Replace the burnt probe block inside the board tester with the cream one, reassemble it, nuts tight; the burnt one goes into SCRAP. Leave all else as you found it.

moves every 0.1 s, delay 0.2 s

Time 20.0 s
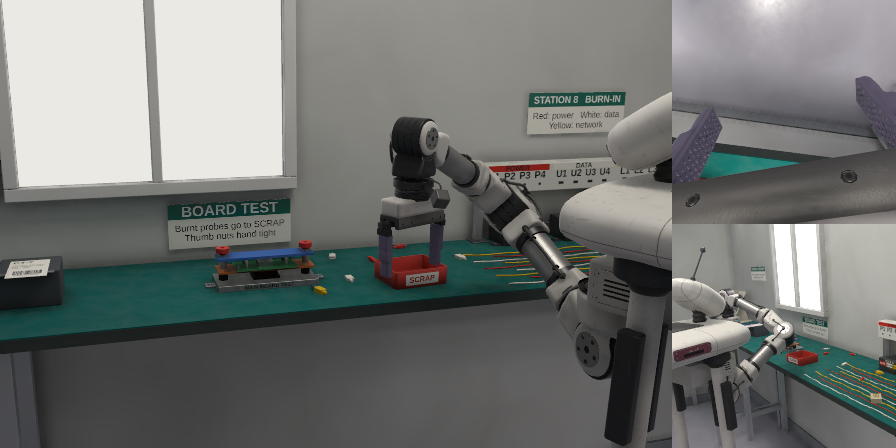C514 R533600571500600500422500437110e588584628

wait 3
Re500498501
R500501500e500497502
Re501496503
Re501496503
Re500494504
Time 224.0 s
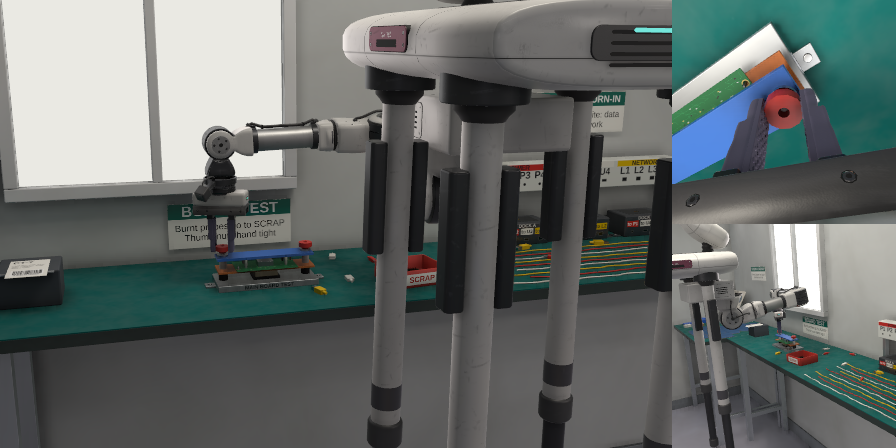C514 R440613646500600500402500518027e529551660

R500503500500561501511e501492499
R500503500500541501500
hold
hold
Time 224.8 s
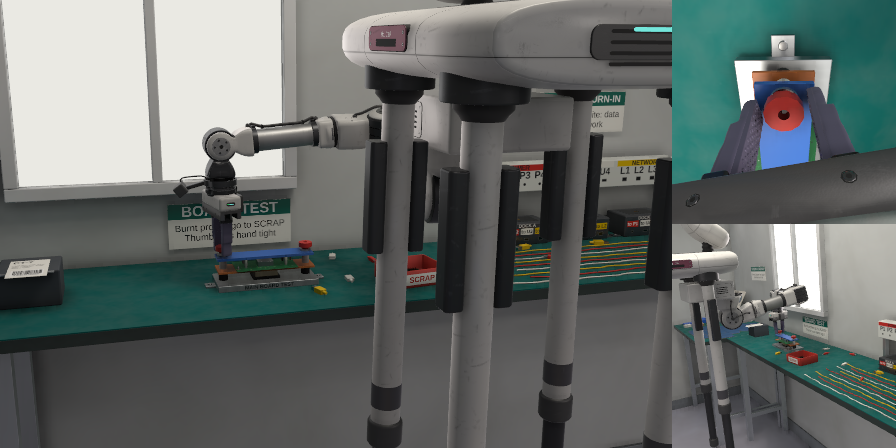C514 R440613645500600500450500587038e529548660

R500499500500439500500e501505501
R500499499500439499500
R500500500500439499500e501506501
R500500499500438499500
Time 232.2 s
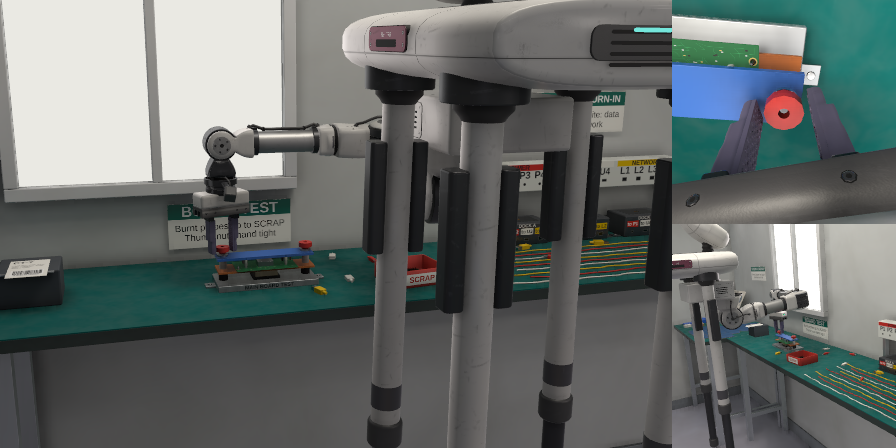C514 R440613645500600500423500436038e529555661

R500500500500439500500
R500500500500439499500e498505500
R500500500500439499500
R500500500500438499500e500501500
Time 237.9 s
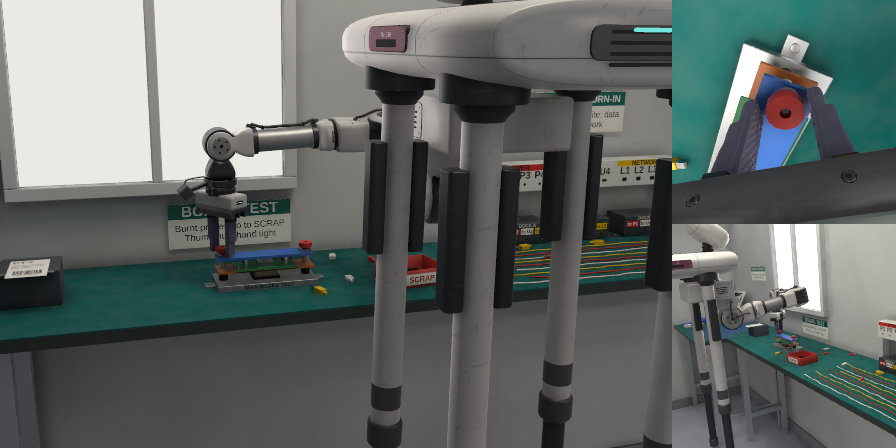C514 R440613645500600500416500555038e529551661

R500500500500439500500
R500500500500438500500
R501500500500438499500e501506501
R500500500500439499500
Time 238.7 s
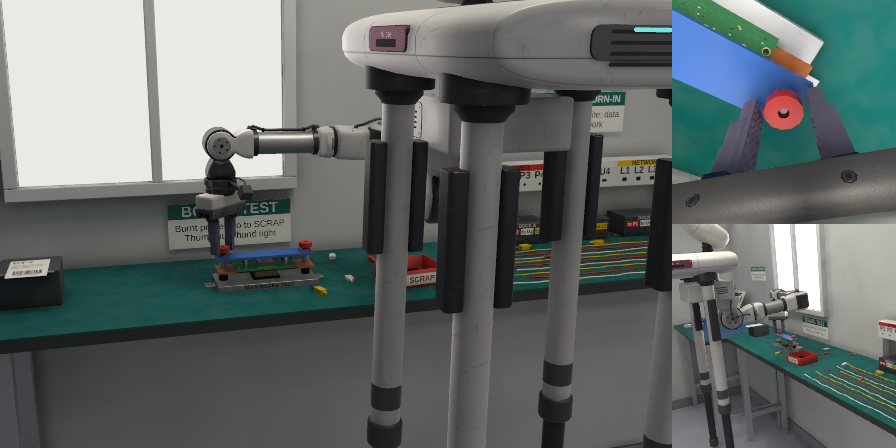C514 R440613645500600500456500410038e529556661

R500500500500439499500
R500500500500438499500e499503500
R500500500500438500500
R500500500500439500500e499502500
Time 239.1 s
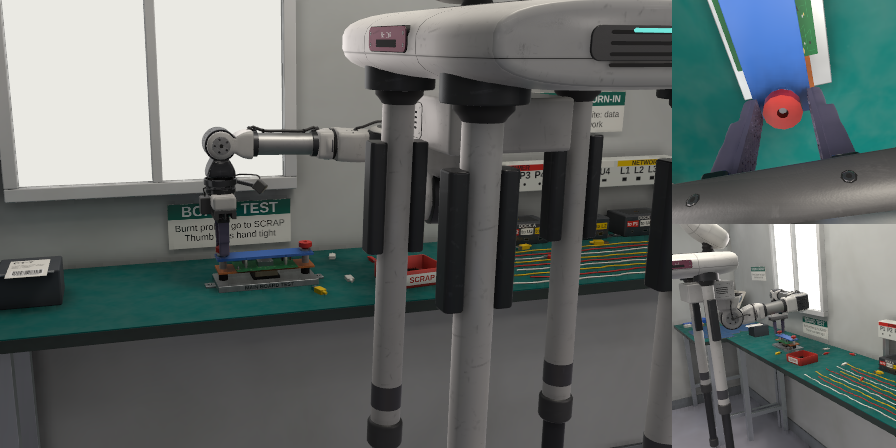C514 R440613645500600500538500407038e528558661

R500501500500439500500
R500500500500439500500e499503500
R500500500500439499500
R500499500500439499500e500501500
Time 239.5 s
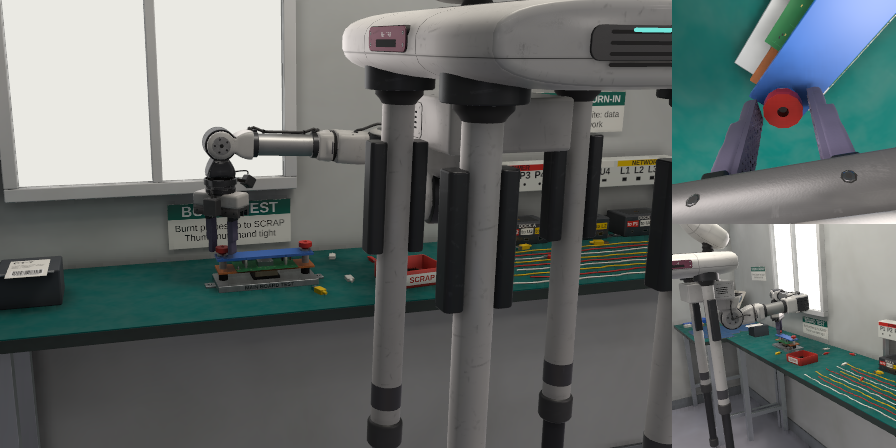C514 R440613645500600500594500467038e529559661

R500500500500439500500
R500500500500438500500e500499500
R500501500500438500500
R500500500500443500462
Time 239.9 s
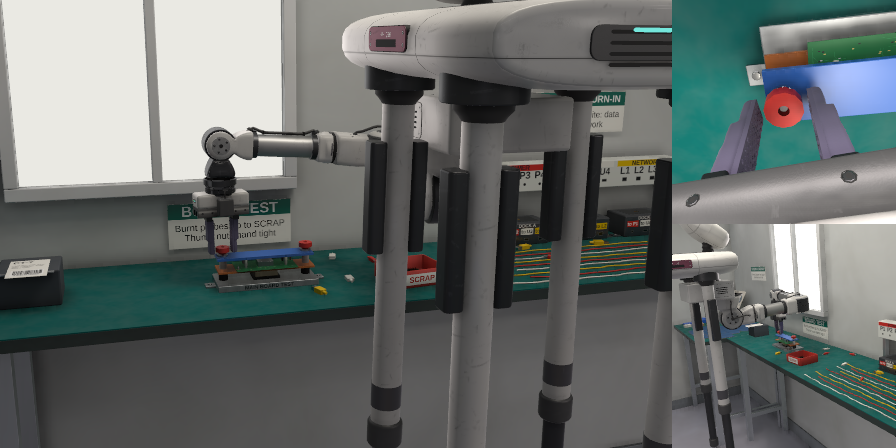C514 R440613645500600500587500549038e528560661

R500500500500463500500
R500500500500484500500
hold
hold
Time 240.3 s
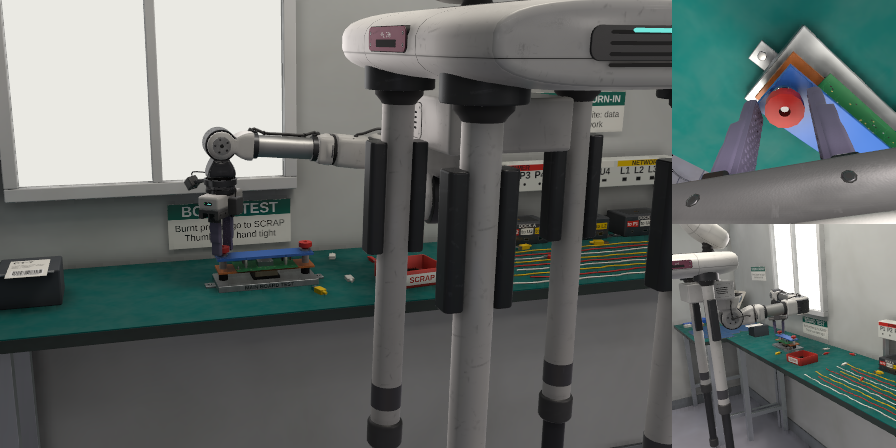C514 R440613645500600500532500595038e528562661

hold
hold
hold
hold
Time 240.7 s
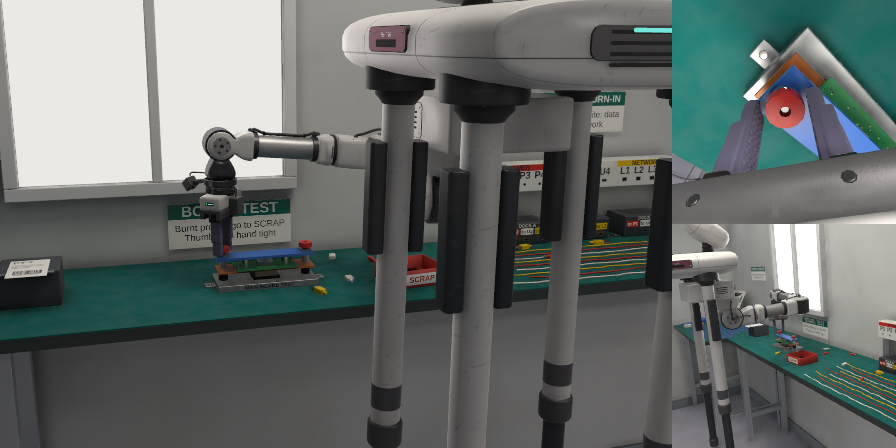C514 R440613645500600500529500596029e528562661

hold
R500500500500523500500e501495500
R500500500500547500500
R500500500500560500500e501496500
R500500500500561500500
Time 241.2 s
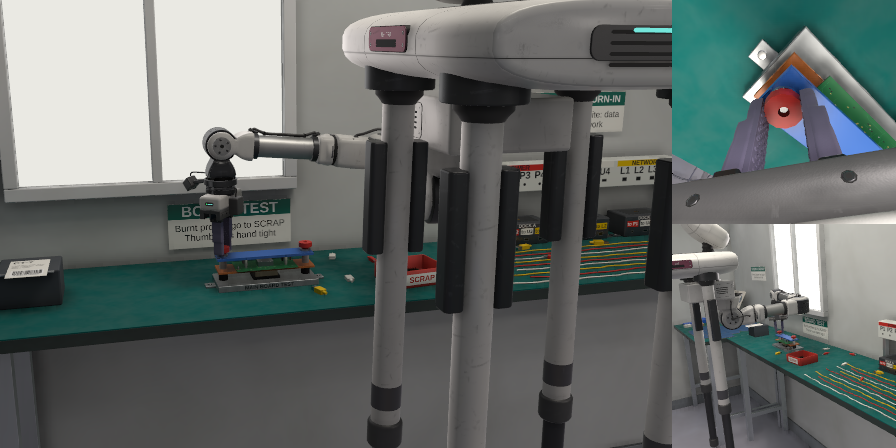C514 R440613645500600500538500592027e528561661

R500500500500561501500e501496500
R500500500500562501500
R500500500500562501500e501496500
R500500500500561501500
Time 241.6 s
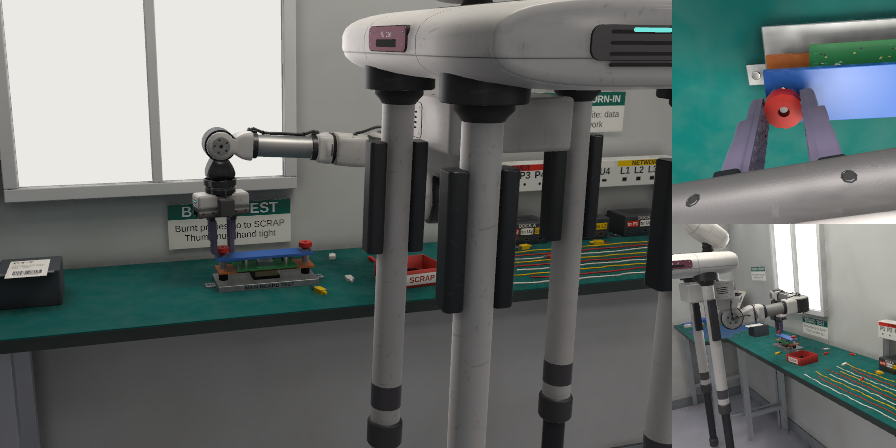C514 R440613645500600500594500534027e528560661

R500500500501561501500e501496500
R500500500501561501500
R501500500501562501500e502494500
R501500500501561501500
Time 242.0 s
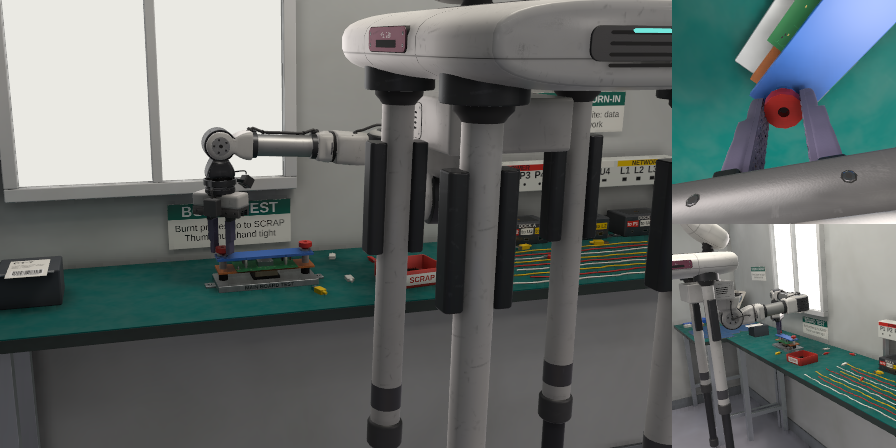C514 R440613645500600500588500452027e528559661

R501500500501561501500e502494500
R501500500501561501500
R501500499500562501500e502495500
R501500499500561500500
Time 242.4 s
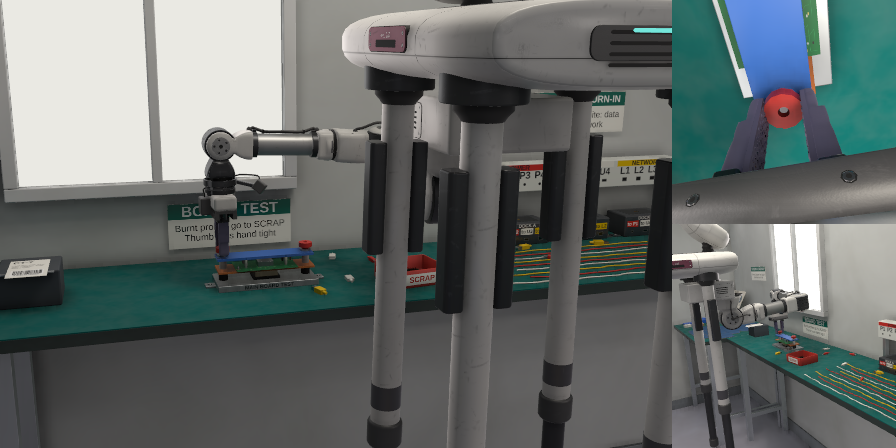C514 R440613645500600500522500402027e528558661

R501500499500561500500e499492499
R501500499500561500500
R501500499500562500500e500492499
R501500499500561501500
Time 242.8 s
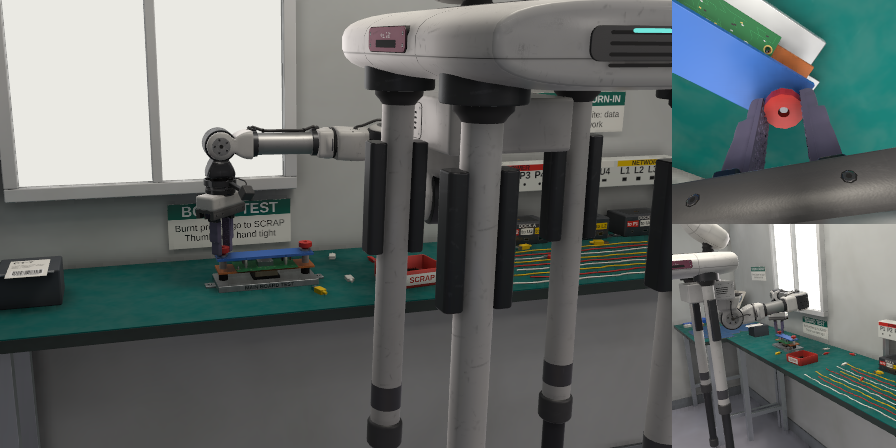C514 R440613646500600500442500419027e529556661

R501500499500561501500e500492499
R500500499500561501500
R500500499500561501500
R500500499500561501500e500493499
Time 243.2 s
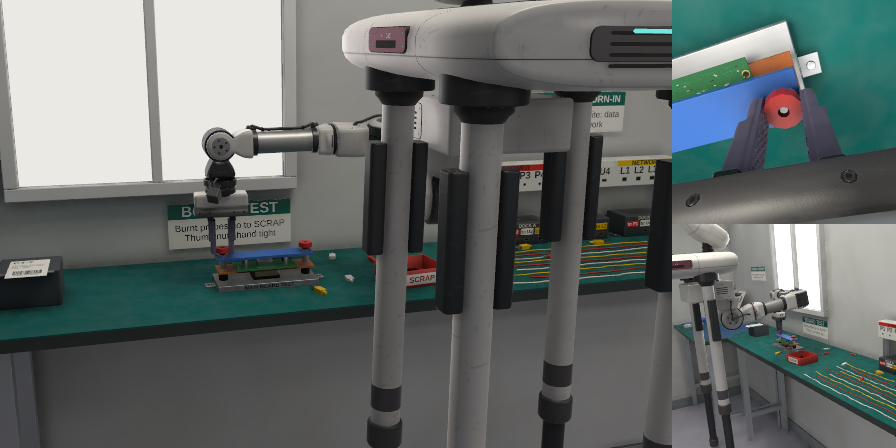C514 R440614646500600500401500490027e529553661

R500500499501561501500
R500500499501558501511
R500500499501538501500e500494499
R500500499501516501500
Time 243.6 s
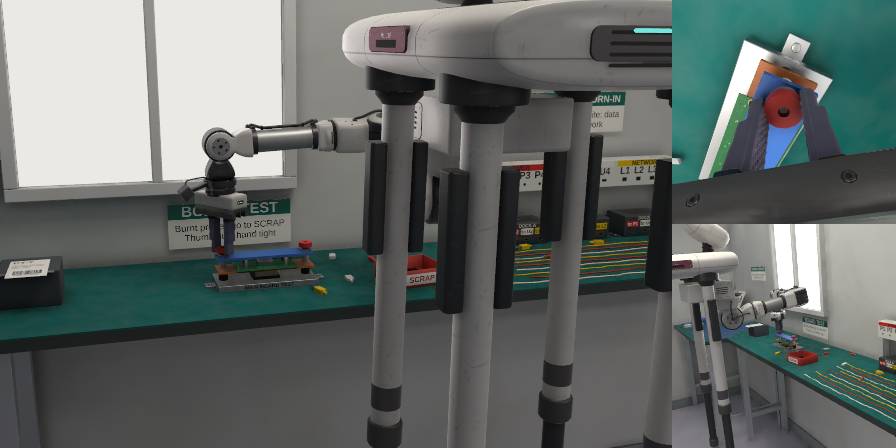C514 R440614646501600500426501568027e528551660

hold
hold
hold
R500499500500496500500
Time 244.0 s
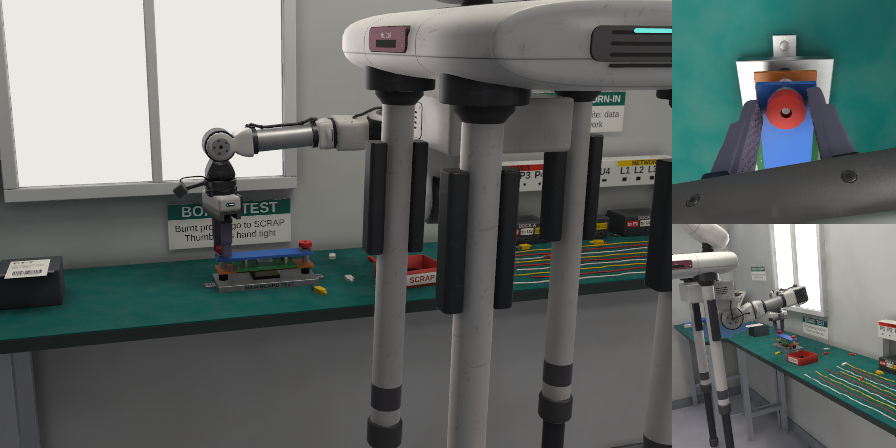C514 R440614645500600500453500588038e529549660

R500499500500476500500
R500500500500454500500e499506501
R500501500500441499500
R500500500500439499500e499507501
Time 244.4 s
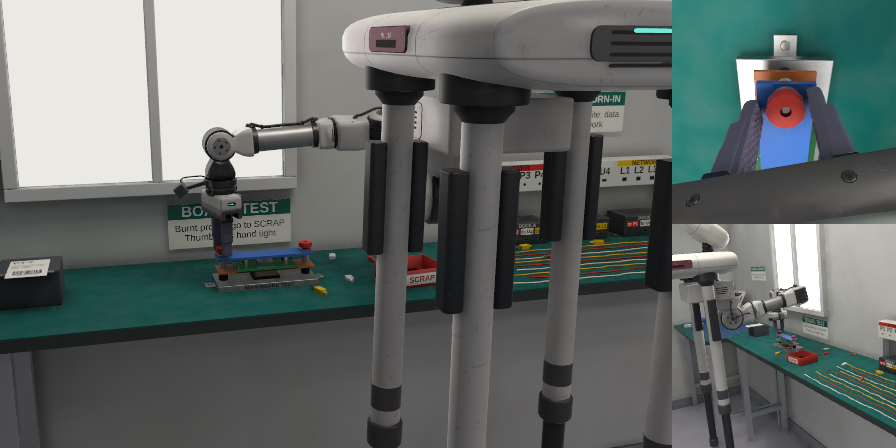C514 R440613645500600500449500586038e529550660

R500500500500438499500
R500500501500438500500e501506501
R500501500500438499500
R500500500500438499500e498504500
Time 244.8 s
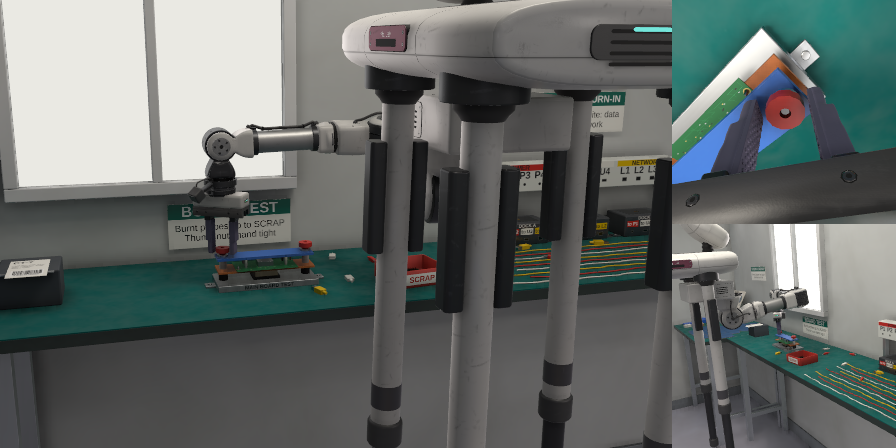C514 R440613645500600500401500514038e529553661

R500500500500438499500
R500500500500438500500e499503500
R500500500500438500500
R500500500500438499500e498504500
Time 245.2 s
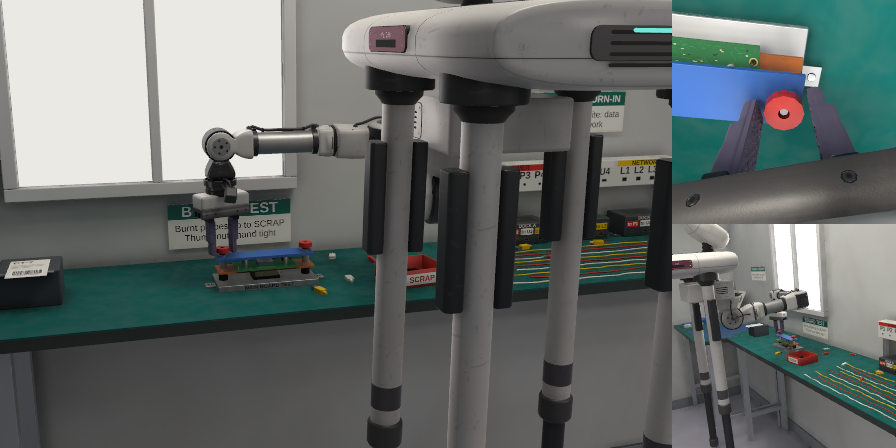C514 R440613645500600500425500434038e529555661

R500500500500438499500
R500500500500438499500e498503500
R500500500500438499500
R500500500500438499500e500501500
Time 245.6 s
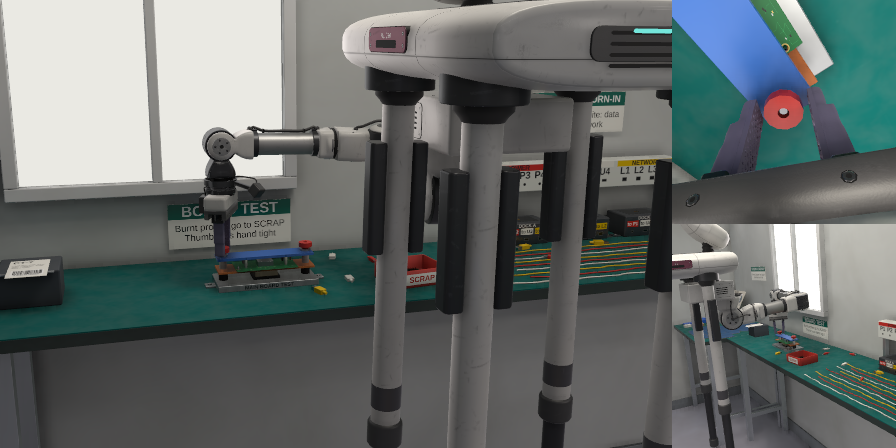C514 R440613645500600500500500400038e529557661

R500501500500437500500
R500500500500438500500e500501500
R500500500500438500500
R500500500500438499500e499502500
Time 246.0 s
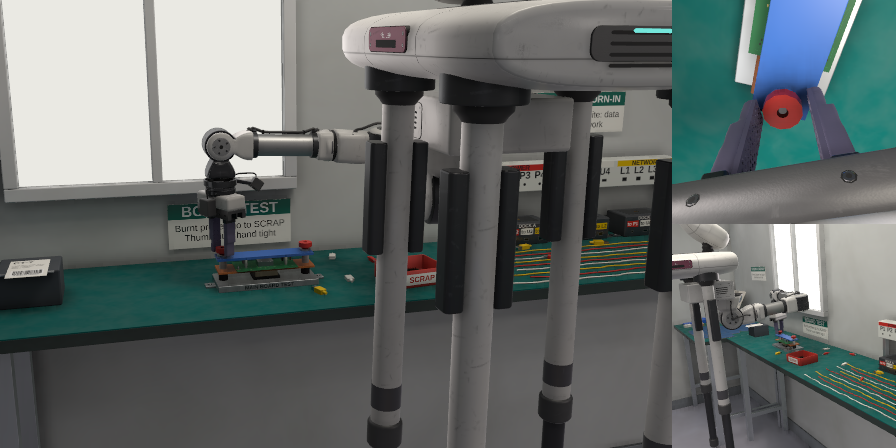C514 R440614645500600500568500427038e529559661

R500500500500438499500
R500500500500442499462e500500500
R500500500500461500500
R500500500
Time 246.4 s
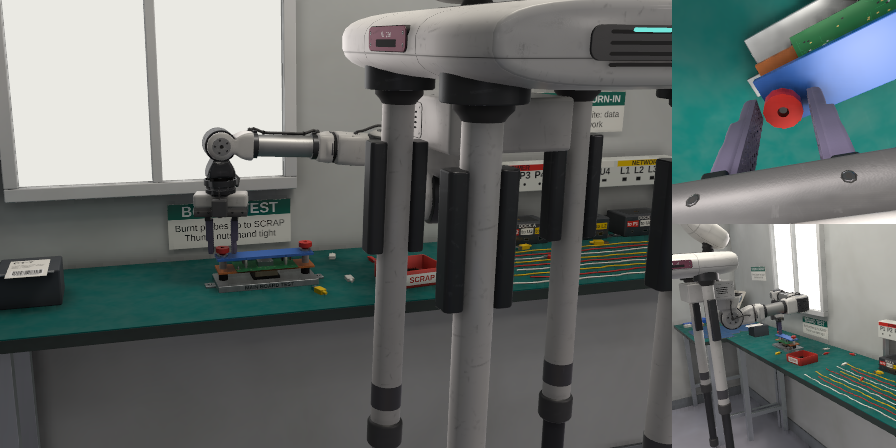C514 R440613645500600500599500515038e528560661

hold
hold
hold
hold
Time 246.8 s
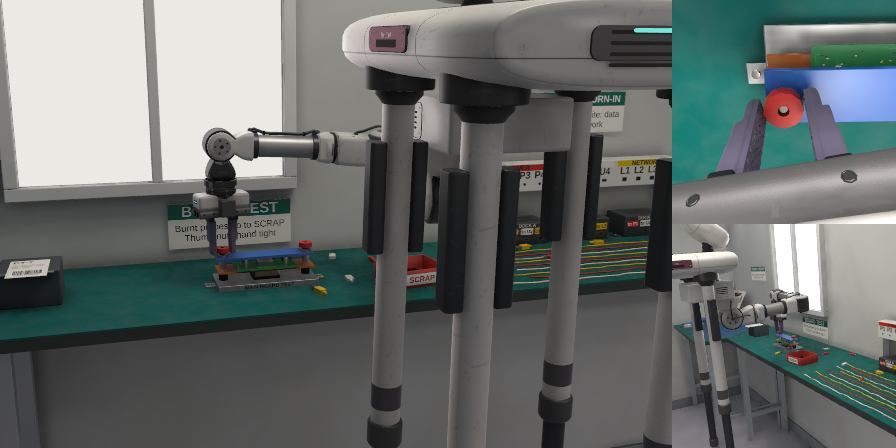C514 R440614645500600500588500547027e529560661

hold
R500500500500524500500
R500500500500547500500e501497500
R500500500500561500500
R500500500500561501500
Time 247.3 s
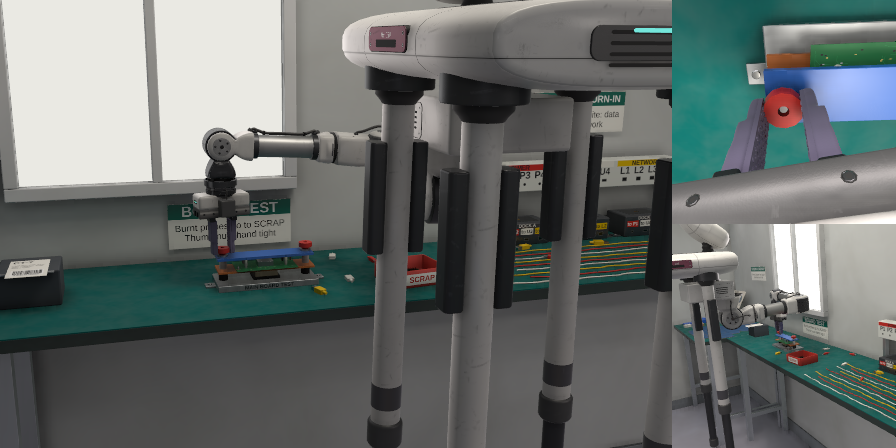C514 R440614645500600500589500546027e529560661

R500500500500562501500e501497500
R501500500500562501500
R501500500500562501500e501495500
R501500500501562501500
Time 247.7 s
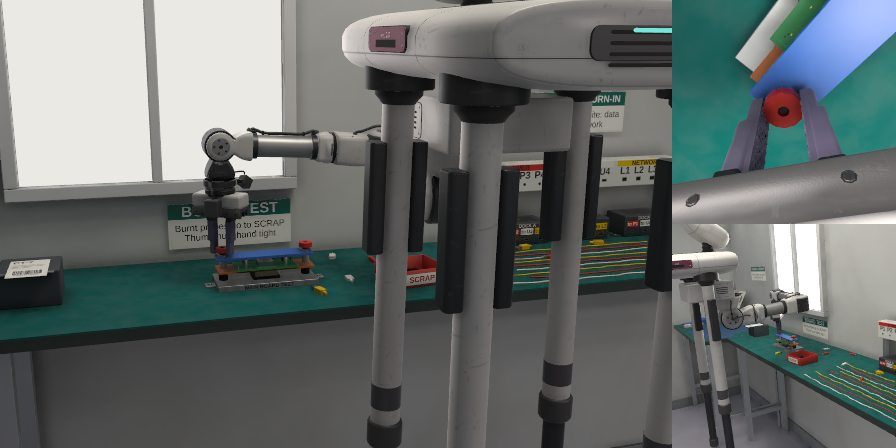C514 R440614645500600500590500457027e528559661

R501500500501562500500e502495500
R501500500501562501500
R501500500500562501500e502494500
R502500499500562500500
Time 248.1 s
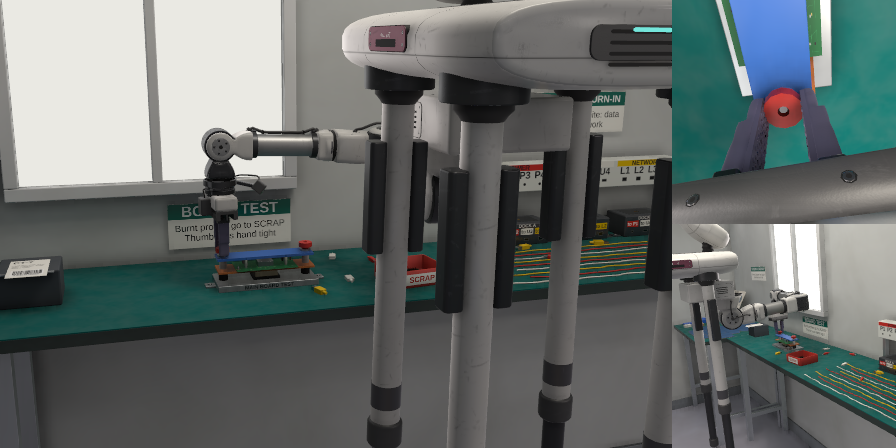C514 R439614645500600500526500404027e528558661

R502500499500562500500e502494500
R501500499500562500500
R501500499500562501500e500492499
R501500499500562501500
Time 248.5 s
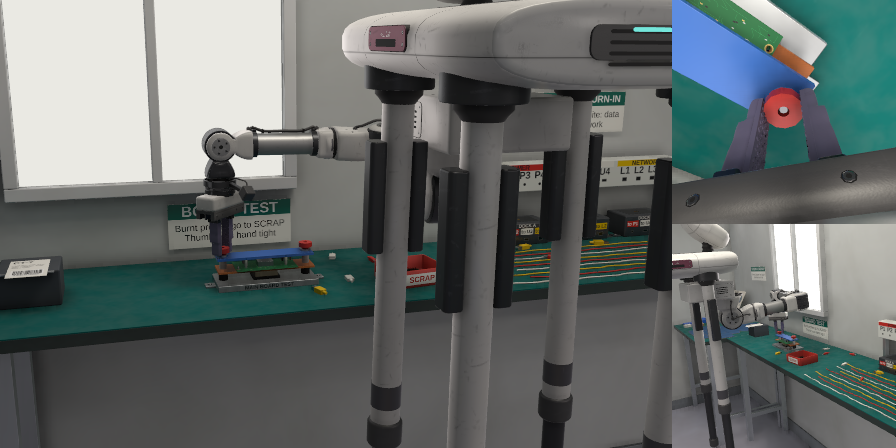C514 R439614646500600500453500411027e529556661

R501500498500562501500
R501500498500559501500e502495500
R500500498500540500500
hold
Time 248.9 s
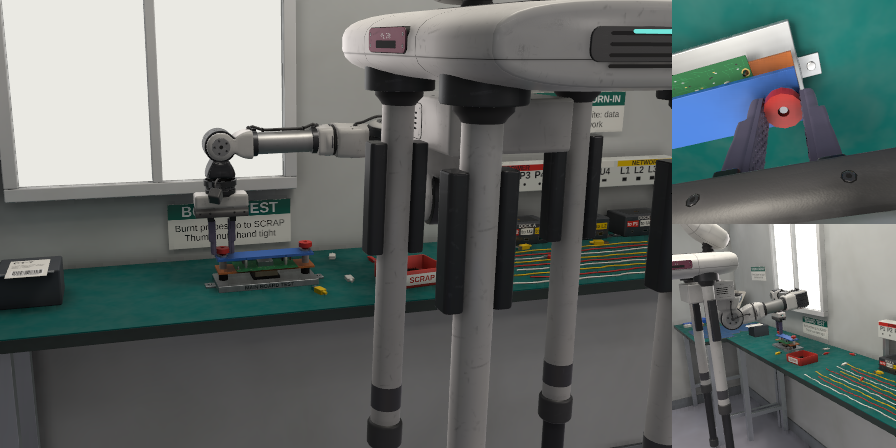C514 R440614646500600500403500476027e529554661

hold
hold
R500500500500503500514
hold
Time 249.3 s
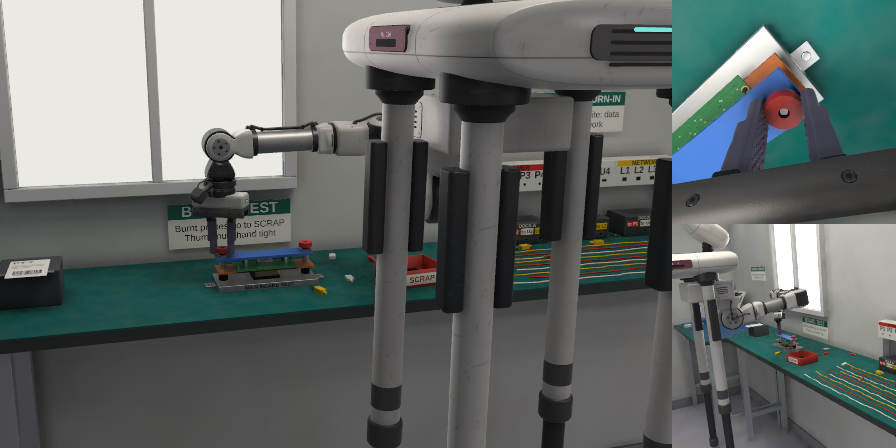C514 R440614645500600500402500519027e528553661

hold
R500499500
hold
hold
